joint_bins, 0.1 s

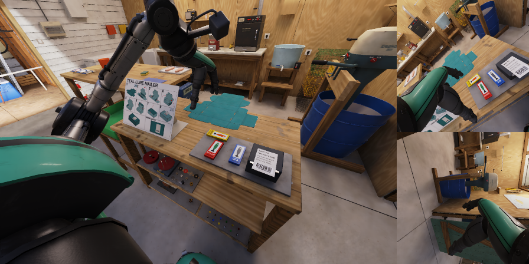R joints 67 57 -65 49 80 -25 -56, 674 -586 90, 39 -55 -74, 86 50 8, 96, tips 15 -12 123, 23 106 124, 6 106 125, -10 40 67, -22 39 59. L joints 66 65 -25 127 73 -105 45, 420 257 336, 0 0 -100, -100 0 0, 96, tips 15 12 123, 23 -106 124, 6 -106 125, -10 -40 66, -21 -39 60. Torso joints 283. Base. Head 36 35. Camera 108 48 508, 61 48 -63, 58 -81 -5

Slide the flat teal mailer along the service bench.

128 129 127 130 126 128 131 255 128 128 128 128 128 128 128 128 128 128 128 128 128 128 128 127 129 129 128 129 129 128 255 128 128 128 128 128 128 128 128 128 128 128 128 128 128 128 128 136 144 133 128 128
